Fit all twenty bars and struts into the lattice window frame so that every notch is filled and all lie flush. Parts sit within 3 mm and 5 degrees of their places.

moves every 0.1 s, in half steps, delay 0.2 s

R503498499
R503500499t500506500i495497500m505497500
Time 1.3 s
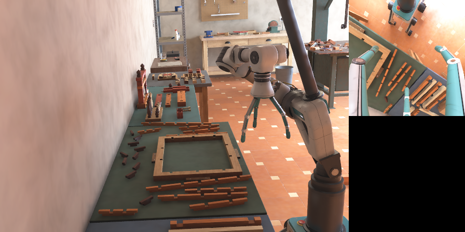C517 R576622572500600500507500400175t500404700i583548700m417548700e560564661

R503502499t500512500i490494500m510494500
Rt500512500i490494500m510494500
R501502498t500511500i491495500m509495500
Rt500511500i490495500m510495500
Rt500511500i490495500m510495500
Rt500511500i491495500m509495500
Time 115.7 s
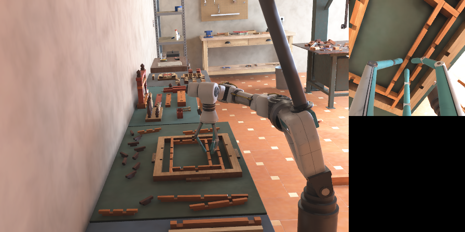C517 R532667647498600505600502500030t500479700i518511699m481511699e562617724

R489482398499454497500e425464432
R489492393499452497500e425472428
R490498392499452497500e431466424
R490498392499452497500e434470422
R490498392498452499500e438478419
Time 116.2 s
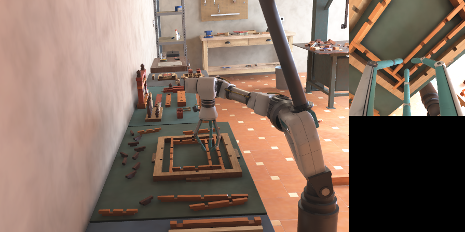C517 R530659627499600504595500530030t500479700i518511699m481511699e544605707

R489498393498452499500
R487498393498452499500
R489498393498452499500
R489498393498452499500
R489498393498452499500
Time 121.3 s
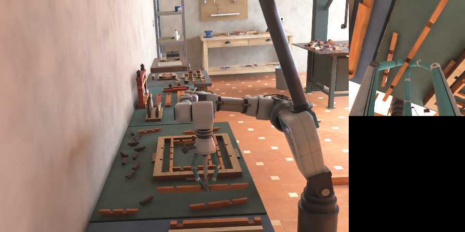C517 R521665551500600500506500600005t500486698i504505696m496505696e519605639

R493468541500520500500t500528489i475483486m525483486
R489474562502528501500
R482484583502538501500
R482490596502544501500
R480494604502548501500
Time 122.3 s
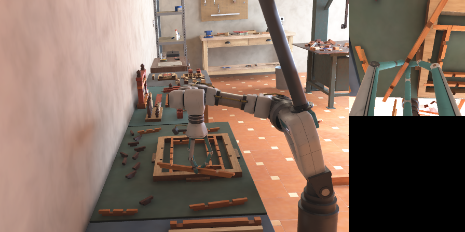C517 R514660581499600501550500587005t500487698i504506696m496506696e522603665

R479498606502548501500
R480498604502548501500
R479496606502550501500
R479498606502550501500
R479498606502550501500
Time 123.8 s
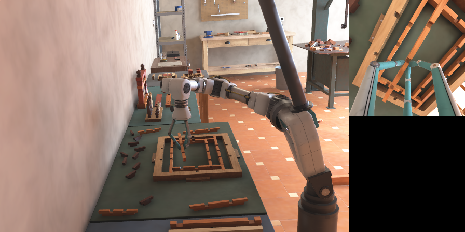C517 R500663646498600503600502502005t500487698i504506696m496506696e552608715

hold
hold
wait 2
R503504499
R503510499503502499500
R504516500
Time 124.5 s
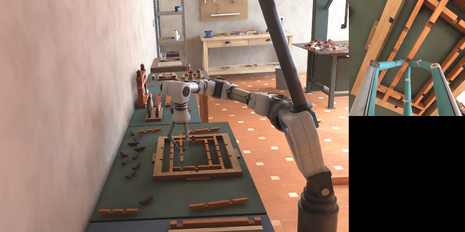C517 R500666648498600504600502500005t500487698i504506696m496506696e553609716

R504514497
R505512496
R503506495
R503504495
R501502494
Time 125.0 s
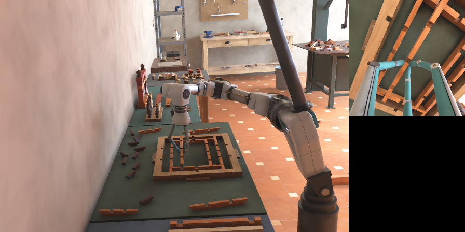C517 R500669648498600505600502499005t500487698i504506696m496506696e553610716

R502504496
R501506498
R503506499
R502504501
R500502500
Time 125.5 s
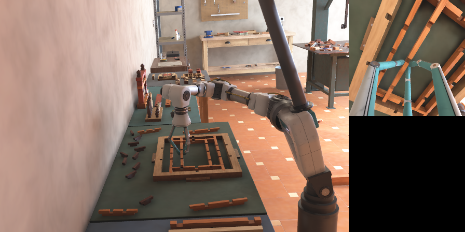C517 R500671648498600505600502499005t500487698i504506696m496506696e553611716

R497500501
R496500500
R496498498500500500500
Rm525482485
R499498497
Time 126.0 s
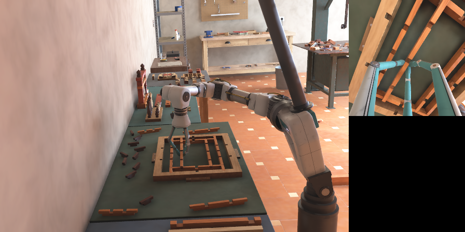C517 R500672648498600505600502499005t500487698i504506696m496506696e553611716

R503498495
R503500495
R505500496
R506500496
R506500501
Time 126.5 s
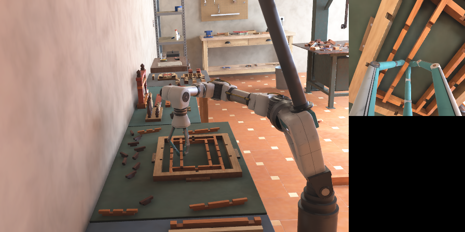C517 R500672648498600505600502499005t500487698i504506696m497506696e552611716

R504502502
R502504501
R501506498
hold
R501502498
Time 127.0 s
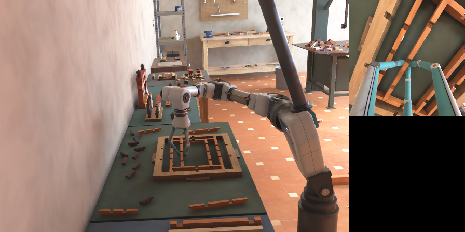C517 R500673648498600505600502499005t500487698i504506696m496506696e553612716

hold
R501498498
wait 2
Rt500514495i487490494m513490494
Rt500499500i500500501m500500501
Ri501500500m499500500
Rt500499500i501501500m499501500
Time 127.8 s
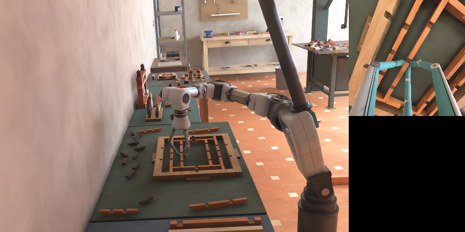C517 R500674648498600505600502499006t500487698i504506696m496506696e553612716

Rt500499500i501500499m499500499
Rt500498499i502501499m498501499
Rt500496499i503501499m497501499
Rt500498500i503501500m497501500
Rt500500501i503501501m497501501
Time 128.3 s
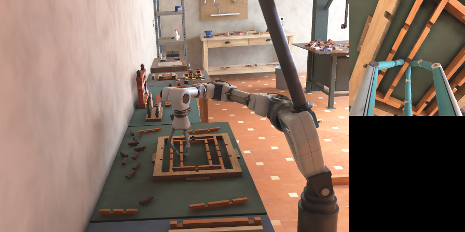C517 R500674648498600505600502499012t500484698i507509696m494509697e553612716

Rt500500501i506501502m494501502
Rt500499501i507501502m493501502
Rt500498501i506501502m494501502
Rt500498501m496500501
Ri502500501
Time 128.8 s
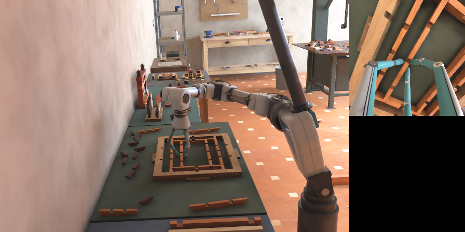C517 R500674648498600505600502499024t500481699i515510699m485510699e553612716

hold
Rm499500500
Rt500498500i502501500m498501500
R504496497
R505492498500498500500t500499500
R505476498
R502456496
R497436485500494500500
R487424469499488502500
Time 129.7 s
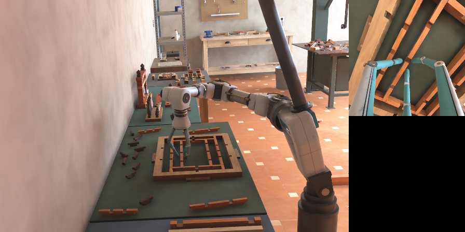C517 R500673648498600505600502500030t500478700i519511699m481511699e553612716

R470434435496476503500e457468456
R455452407495466504500
R446476385496456507500
R442488376496452507500
R441494373495452509500
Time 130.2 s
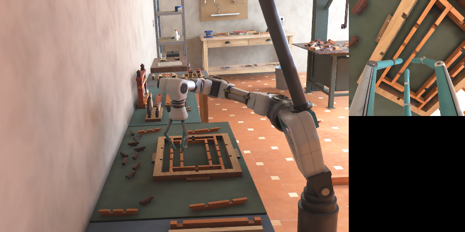C517 R494660637496600502599503514030t500479700i519511699m481511699e543605706

R440498375495452509500
R440498375495452509500
R440498375496452512500
R440496375496452512500
R440498375498452513500e458496402
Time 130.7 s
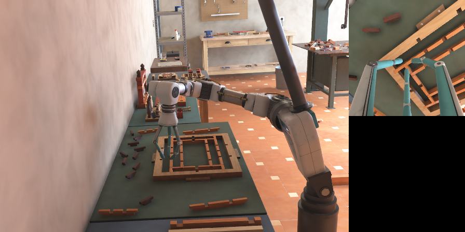C517 R481659611491600498588509547030t500479700i519511699m481511699e530605686

R442498376498452513500
R441498373500452513500
R440498375500452513500
R440498375500454513500
R442498376500454513500
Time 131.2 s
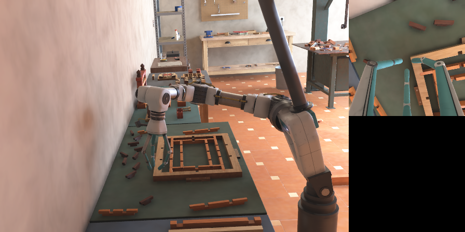C517 R468659585485599493566515574030t500479700i519511699m481511699e521603664

R442498376501454516500
R440498375501452516500
R440498375501452516500
R442500376503454517500
R446504382503456517500
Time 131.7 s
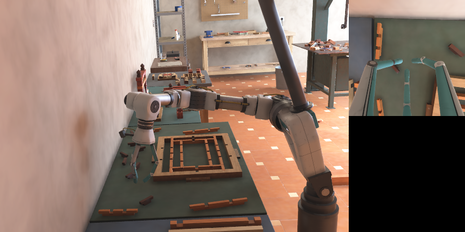C517 R455659559480597487536519591030t500479700i519511699m481511699e519604638

R453514398503462515500
R461524417503470513500
R475532444502480510500
R485532468501488507500
R494522486
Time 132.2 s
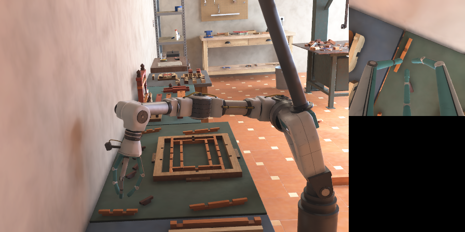C517 R444662537476596483507519598030t500479700i519511699m481511699e523606612

hold
hold
hold
hold
hold
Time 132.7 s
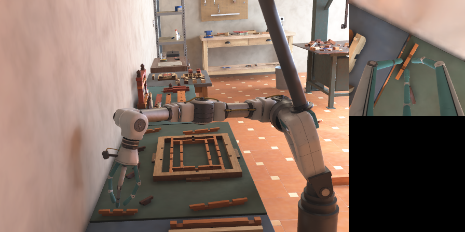C517 R442666534474595483503519598030t500479700i519511699m481511699e524608610

R504498500
R504508500t500499500i501500500m499501500
R504524500
R504538500
R504540502
R504532500
R504518500
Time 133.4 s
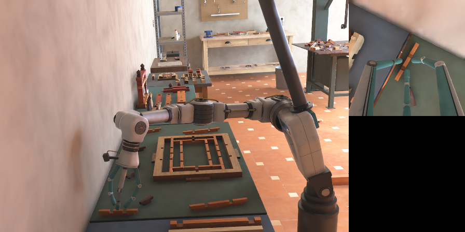C517 R442670534474595482503519598032t500478700i520511700m480512699e523611611

R504506500
hold
hold
hold
hold
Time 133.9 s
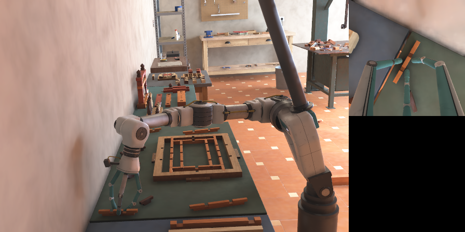C517 R442673534474595482503519598032t500478700i520511700m480512699e522612612

hold
R504498500m499500501
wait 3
Rt500506500i495497500m504497500
Rt500511500i490494500m509494500
Rt500512500i489494500m511494500
Rt500504499i495498499m505497499
Rt500511495i488492494m512492494
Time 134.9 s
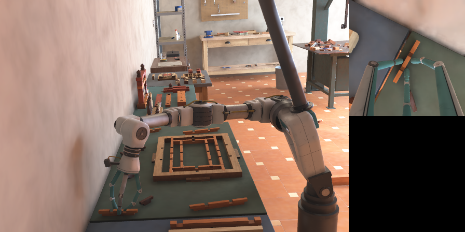C517 R442674534474595482503519598022t500483700i515509700m484509700e522612612

Rt500519491i480486489m520485489
Rt500522490i476484487m524484487
Rt500524491i482484490m520484490
R504488500m518484490
R504468500t500522492i484483491m518483490
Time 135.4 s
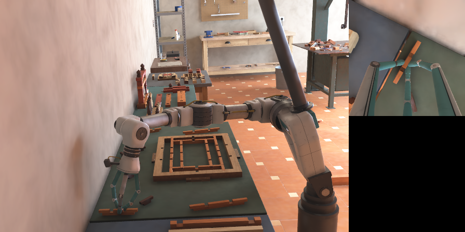C517 R442674534474595482503519598006t500487698i504507696m495506697e522612612

R508444506i484482491m517482490
R515422514
R533422537
R556438567502498501500
R576462593504498500500i485481491m516481490
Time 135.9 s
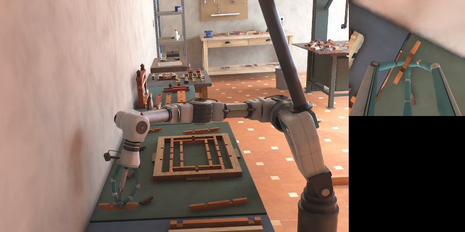C517 R443665535474595482503519598006t500487698i504506697m495506697e522606616

R589480608
R593492613505500498500
R593496613506500496500i487481491m516481490
R593500613508500497500
R594500611
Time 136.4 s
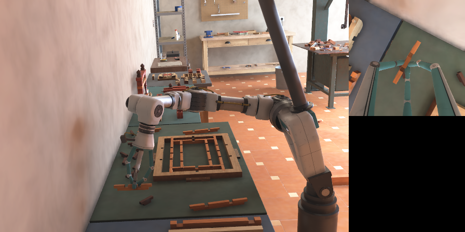C517 R459658555473595484502517599006t500487698i504506697m495506697e519603648

R594500611506498496500t500524491i487481491m515481491
R594498611506498496500
R592498610506498496500
R592498610508500497500i488480492m514480491
R592498610e548500608
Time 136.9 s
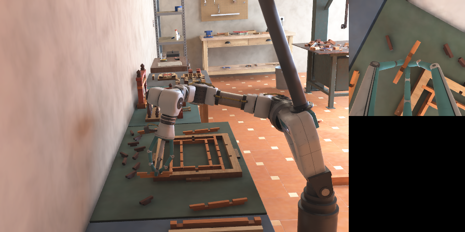C517 R476658577474596488502513599005t500486699i504505697m495505697e523602669

R592500610507500499500e555498607
R592500610505500498500t500525490i489480491m512480491
R592498610506498496500
R590498609506498496500
R589500608508498497500
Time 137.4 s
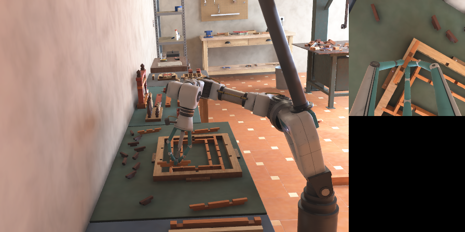C517 R497659603474596491501509600005t500486699i504505697m495505697e536602696

R582506598i490480492m511480491
R572514584505500498500
R556524562
R536530539i491480493
R520528519503500499500
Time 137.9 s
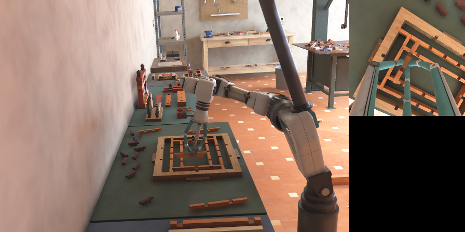C517 R512660622474596494500506600005t500485699i504504697m495504697e549605712

Ri492480493m510480492
R504506502503500499500
hold
hold
hold
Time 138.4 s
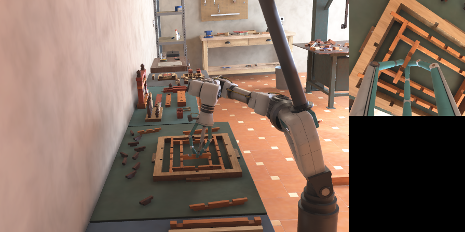C517 R517665628475597496500505600005t500485699i504504697m495504697e554608716

hold
hold
R500498496
hold
R500498496
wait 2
R500498500501500503500e511496510
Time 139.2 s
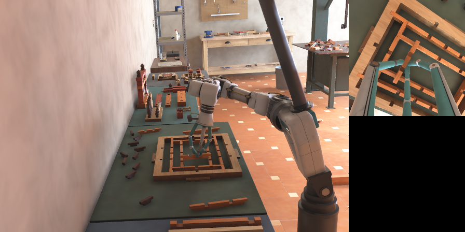C517 R516665628475597496501504600005t500485699i504504697m495504697e553608716

R499502502500498504500
R500506504
R501510503501498503500
R502512501
R503512499
R503510499t500527489i493480492m509480492
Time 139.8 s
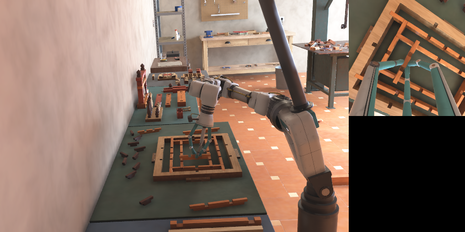C517 R516666629473596496499504600005t500485699i504504697m495504697e554607717

R504508500
R505504498t500525491i479487488m521486488
R505504498
R505504498
R503506499t500523491i480485489m520484488
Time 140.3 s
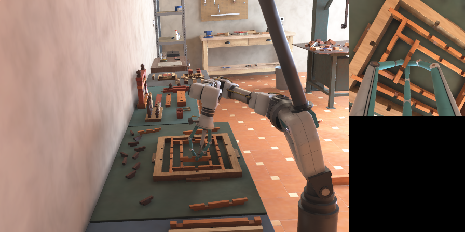C517 R516668629473596496499504600005t500486699i504505697m496505697e555608717

R501506498m520485488
R499508497
hold
R501502494
R499500493
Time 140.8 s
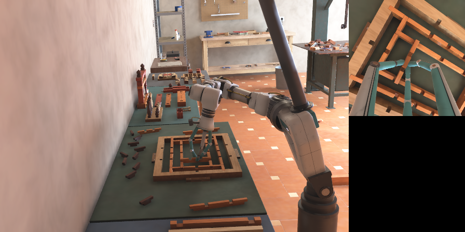C517 R516670629473596496499504600005t500487698i504506697m496506697e555609717

R500500491
R501500494
R505502496
R505502498
R504502500
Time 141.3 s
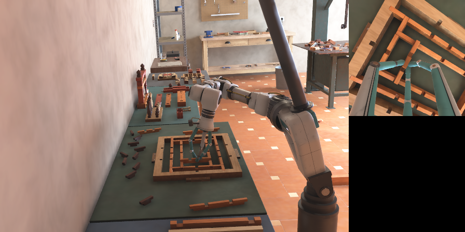C517 R516670628473596496499504600006t500487698i504506697m496506697e554609717

R504504502m520484489
hold
R502506501
R500508500
R501512498
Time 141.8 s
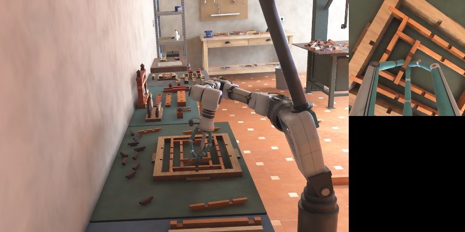C517 R516670628473596496499504600005t500487698i504506697m496506697e554609717

R501514498
hold
hold
hold
hold
